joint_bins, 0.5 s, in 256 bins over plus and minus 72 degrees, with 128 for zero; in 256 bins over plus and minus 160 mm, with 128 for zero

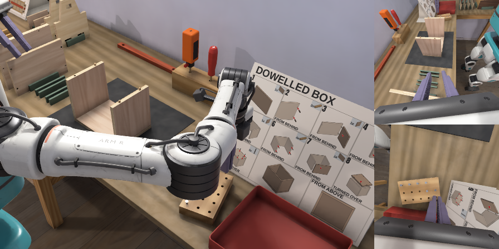R joints 90 70 -97 88 90 -83 -66, 464 -455 71, 1 0 -100, 99 -11 1, 4. L joints 62 72 -53 99 117 -80 -59, 453 266 184, 8 -63 -77, -99 -13 0, 34. Torso joints 409. Base. Camera -192 -743 812, 65 40 -65, 54 -84 1

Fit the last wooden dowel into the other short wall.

139 115 131 144 133 115 158 1 128 128 128 128 128 128 128 67 128 128 128 128
